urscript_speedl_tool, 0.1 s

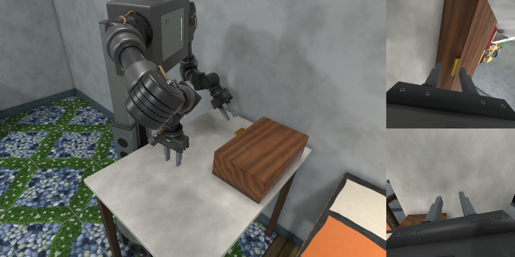R -52 630 697, 0 100 0, -83 0 55, 40. L 215 652 1059, 53 68 -51, 49 -73 -47, 44. Base. Camera 822, 2 57 82, 100 -4 0

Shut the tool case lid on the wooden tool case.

speedl(in_tool([0.000, 0.000, 0.000, 0.00, 0.00, 0.00]), a=5) # right
rq_move(162) # right
speedl(in_tool([0.021, -0.033, -0.045, 0.34, -0.02, -0.02]), a=5) # left
rq_move(154) # left
set_base([0.000, 0.000, 0.00])
